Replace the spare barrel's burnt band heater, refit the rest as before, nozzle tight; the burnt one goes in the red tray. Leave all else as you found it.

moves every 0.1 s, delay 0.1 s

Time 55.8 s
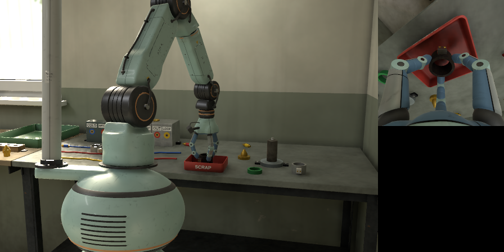C510 R517595617500600500471500596045t500471645i527516646m473515646e487460578

R500506500t500525489m534484481
hold
hold
Rt500519492i473483486m527488487
Rt500507498i490494497m510496497
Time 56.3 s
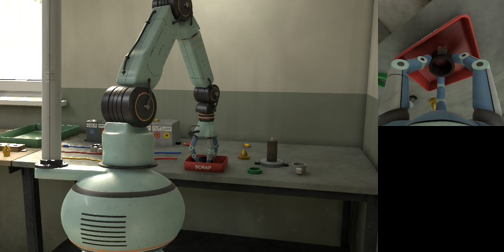C510 R518597617500600500471500596045t500471645i528516646m474515646e488462579

R500499500t500499500i501500500m499500500
R500497500t500497500i502501500m497501500
R500489500t500496500i504502500m496502500
R500477500t500485500i512507500m487508500
R497463501501499500500
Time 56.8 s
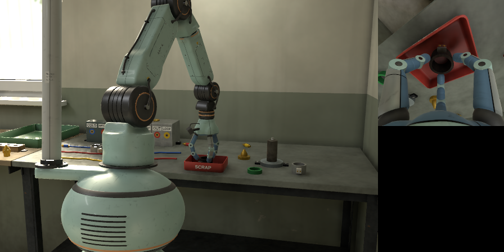C510 R517592617500600500471500596059t500463646i533519647m467518646e486459576

R493453503502497500500i508504500m492505500
R485453507504495499500
R477457511506492498500t500499501
R469464515508489498500
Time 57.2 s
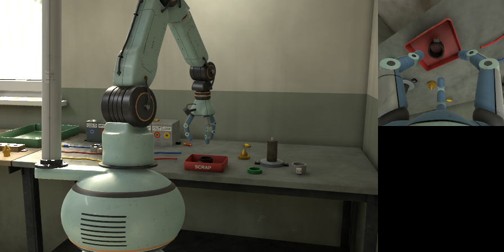C510 R513574619501600505466496594077t500453646i541523647m460523646e479452567

R464474518510487498500
R462484519511486497500
R461490519511486496500
R460492519511486495500
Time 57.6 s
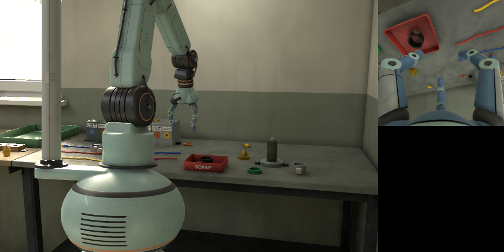C510 R497564627503598521447484583078t500453647i541523647m460523646e468446555

R460494519511486495500
R458495520510486495500
R456496521509485496500
R454497522508484496500
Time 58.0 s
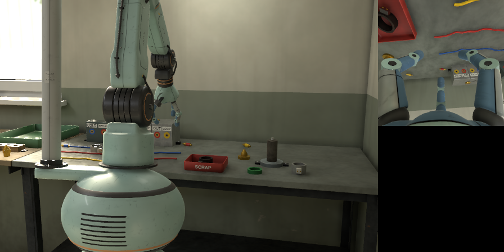C510 R478561636505593536429478567078t500453647i541523647m460523646e464444550

R454498523506484497500
R453500523505484498500
R452501523503483498500
R451501523501483497500
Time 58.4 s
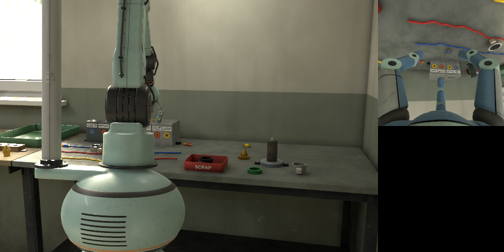C510 R458560646500589545414477546078t500453647i541523647m460523646e461445553

R451502524499483496500
R452503524496484496500
R454504523493485495500
R458505521491486495500
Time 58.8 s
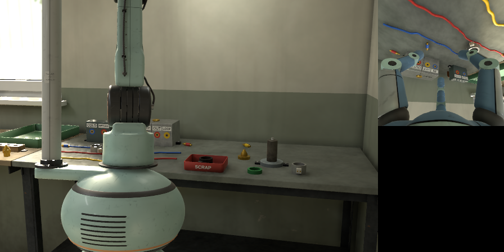C510 R437561655495591540404484524078t500453647i541523647m460523646e457448563

R460505521489486495500
R462505520488487495500
R463506520489487496500
R463508520489487496500
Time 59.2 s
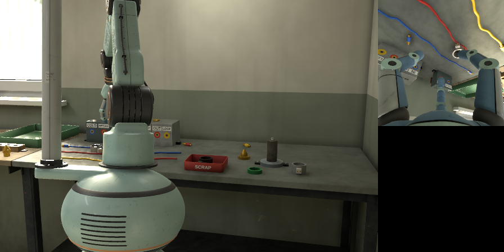C510 R417564665497598521400496503078t500453647i541523647m460523646e446459581

R464512519488487497500
R466522518489488498500
R469533517490489498500
R478541512493492499500
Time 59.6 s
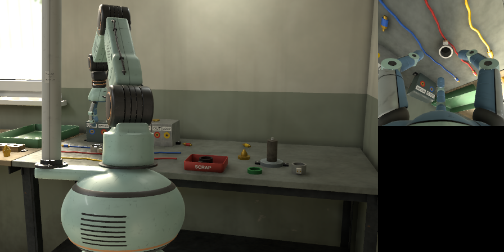C510 R402574672500600503401500485078t500453647i541523647m460523646e435477597

R487544507497495500500
R495537503
R499528500
R501514499
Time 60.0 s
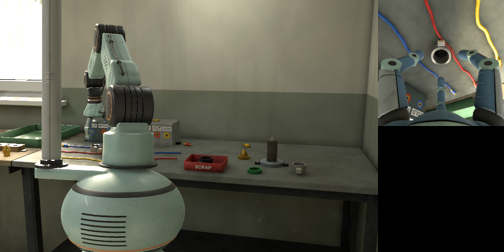C510 R398590673500600500402500481078t500453647i541523647m460523646e431487603

R501505500
hold
hold
R500511501500501500500t500506500i495497500m505497501
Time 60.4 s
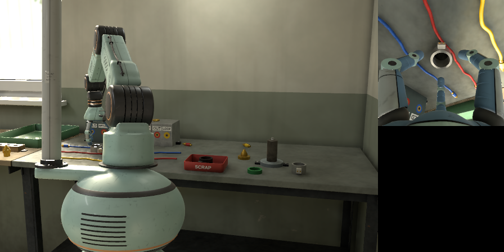C510 R398591673500600500402500481078t500453647i541523647m460523646e431487604

R499521501500502500500t500512500i489494500m510494501
R499520501t500512500m510494500
R500512500t500513500i489494500m511494500
R501506500t500511500i489494500m510494500
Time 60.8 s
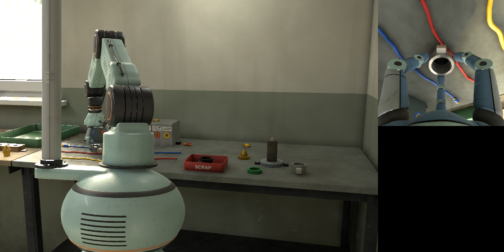C510 R398599674500600500402500482053t500467647i530517647m470517647e430491606

R500502500t500507497i491495497m509495497
Rt500516493i479487490m521488490
R500498500500501500500t500526487i468481480m532482480
R500483500500503500500t500528487i466480480m533482480
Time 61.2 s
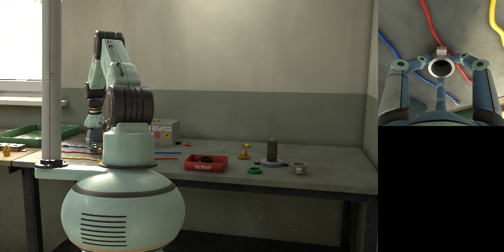C510 R398599674500600500402500483046t500470646i528516646m473515646e430492606

R501467500500505500500
R502454499500509500500i466481480m533483481
R505448498501512500500
R516450495505513501500
